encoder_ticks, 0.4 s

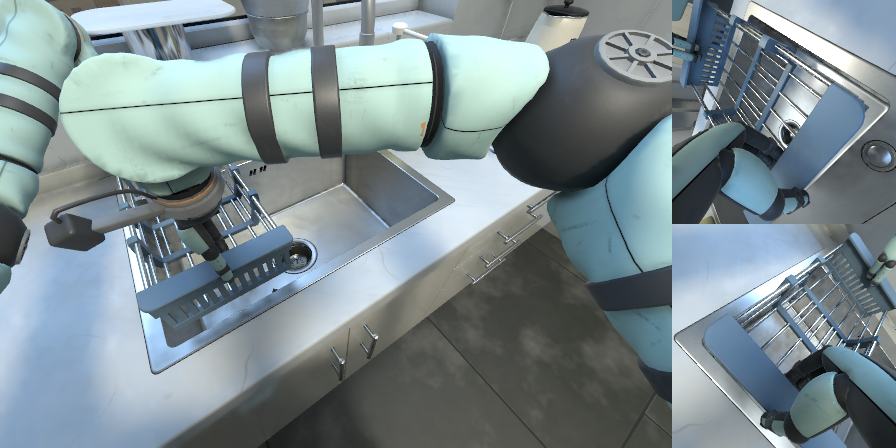R joints 127 18 -79 84 130 -100 88, 421 145 105, -35 -29 -89, 73 51 -45, 19, tips 12 23 104, 17 54 105, 2 55 104. L joints 89 48 -18 43 125 -140 -83, 695 337 101, 55 0 -84, 64 65 42, 19, tips 13 -21 105, 18 -52 106, 4 -54 105. Torso joints 123. Base. Head 0 32. Camera 239 2 401, 66 0 -75, 0 -100 0
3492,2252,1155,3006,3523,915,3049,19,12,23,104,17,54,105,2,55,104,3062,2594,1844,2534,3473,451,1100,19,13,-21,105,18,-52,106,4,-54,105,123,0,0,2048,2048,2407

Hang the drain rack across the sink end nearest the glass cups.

3488,2243,1146,3006,3514,927,3067,4,16,55,90,17,30,95,3,49,102,3059,2582,1848,2527,3446,466,1071,4,18,-56,89,16,-28,94,4,-44,101,123,0,0,2048,2050,2408
